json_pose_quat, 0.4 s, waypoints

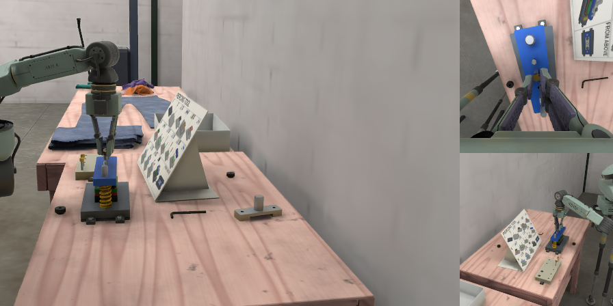R 543 116 156, 0 0 -100, 84 -55 0, 12. Base. Camera 48 -1152 497, 56 79 -25, 82 -57 4
{"arm": {"position": [0.543, 0.116, 0.156], "rotation": [0.001, -0.880, -0.475, -0.002], "gripper": 0.012}, "base": [0.000, 0.000, 0.000]}

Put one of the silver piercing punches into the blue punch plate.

{"arm": {"position": [0.543, 0.116, 0.141], "rotation": [0.000, -0.880, -0.475, 0.000], "gripper": 0.008}}
